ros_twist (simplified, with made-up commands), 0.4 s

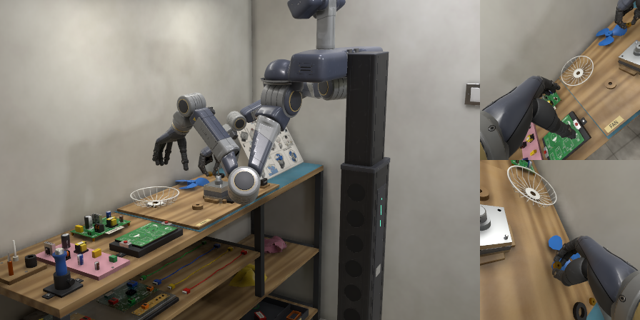R 557 -65 894, 0 0 -100, 74 67 0, 11, tips 15 34 124, 24 61 125, 6 60 125, -10 43 56, -22 42 51. L 410 334 1041, 0 0 -100, -98 21 0, 96, tips 15 9 124, 21 -102 125, 4 -102 125, -12 -103 122, -27 -100 105. Base. Camera -680 1646 1476, 52 -82 -24, -84 -53 -2

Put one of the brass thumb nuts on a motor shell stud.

right_twist: {linear: {x: -0.071, y: 0.075, z: 0.026}, angular: {x: -0.01, y: 0.00, z: 0.71}}
right_gripper: {position: 0.000}
right_thumb: {thumb_x: -0.001, thumb_y: -0.013, thumb_z: 0.005}
right_index: {index_x: 0.000, index_y: 0.010, index_z: 0.003}
right_middle: {middle_x: 0.001, middle_y: 0.010, middle_z: 0.004}
right_ring: {ring_x: 0.000, ring_y: 0.000, ring_z: 0.000}
right_little: {little_x: 0.000, little_y: 0.000, little_z: 0.000}
left_twist: {linear: {x: 0.000, y: 0.000, z: 0.000}, angular: {x: 0.00, y: 0.00, z: 0.00}}
left_gripper: {position: 0.095}
left_thumb: {thumb_x: 0.000, thumb_y: 0.000, thumb_z: 0.000}
left_index: {index_x: 0.000, index_y: 0.000, index_z: 0.000}
left_middle: {middle_x: 0.000, middle_y: 0.000, middle_z: 0.000}
left_ring: {ring_x: 0.000, ring_y: 0.000, ring_z: 0.000}
left_little: {little_x: 0.000, little_y: 0.000, little_z: 0.000}
cmd_vel: {linear: {x: 0.000, y: 0.000}, angular: {z: 0.000}}
